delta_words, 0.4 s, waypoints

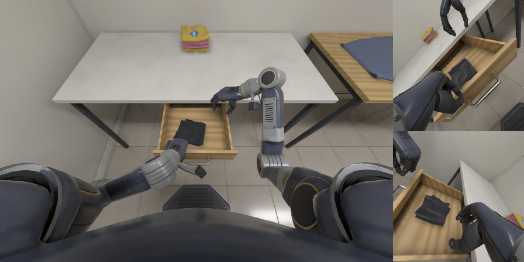R 116 482 389, -8 100 3, -93 -9 34, 47, tips 15 16 125, 21 78 125, 4 78 125, -12 78 121, -28 80 110. L -59 535 186, -2 100 2, -20 1 -98, 0, tips 15 -41 123, 17 -53 125, 7 -44 68, -10 -42 60, -22 -41 54. Base. Head 0 60. Camera 1345, 0 87 50, 100 0 0

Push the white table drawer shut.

R right 0t501500500i500500500m500501500r500499500l500500500 L right 18 down 5 near 49 tipnear 1 cw 8 tipright 1t500497499i501503499m500500500r500500500l501500500 B500500500 E500499
